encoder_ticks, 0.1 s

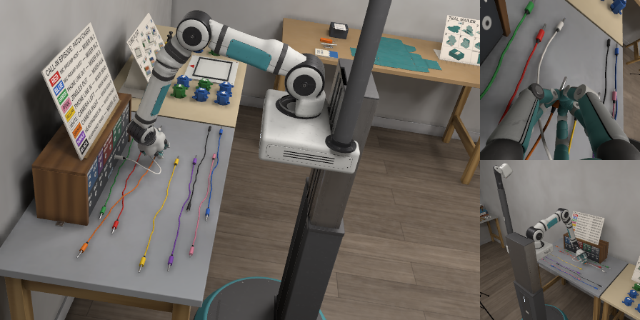R joints 3 70 93 113 -50 86, 532 -197 56, -12 -70 -71, -90 38 -22, 5, tips 0 -10 143, 7 -3 142, 4 6 141, -4 13 145, -10 -9 145. Torso joints 908. Camera 221 1493 1169, 0 -84 -55, -99 -8 13
2078,2843,3106,3330,1484,3022,5,0,-10,143,7,-3,142,4,6,141,-4,13,145,-10,-9,145,908

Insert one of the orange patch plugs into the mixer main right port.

2075,2833,3126,3300,1494,3030,10,0,7,132,-14,4,125,-9,-12,124,10,-14,122,16,7,122,908
